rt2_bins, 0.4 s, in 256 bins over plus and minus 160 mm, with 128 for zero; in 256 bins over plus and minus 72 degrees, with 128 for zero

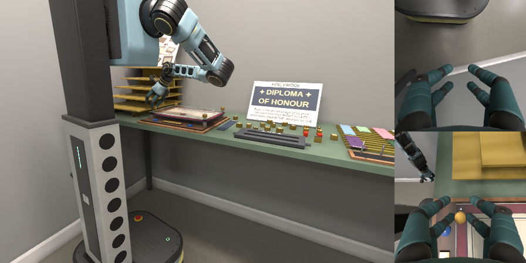R 288 130 895, -11 56 -82, 99 17 -1, 32, tips 18 -24 131, 19 24 131, -19 17 131, -19 -17 131. L -36 361 481, -19 0 -98, -98 0 19, 26, tips 18 21 131, 19 -21 131, -19 -21 131, -19 21 131. Base. Camera -436 -742 1074, 76 59 -29, 62 -79 2

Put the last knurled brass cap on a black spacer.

0 128 136 126 127 130 128 181 128 128 128 128 128 128 128 128 128 128 128 128 128 128 128 128 128 128 196 128 128 128 128 128 128 128 128 128 128 128 128 128 128 128
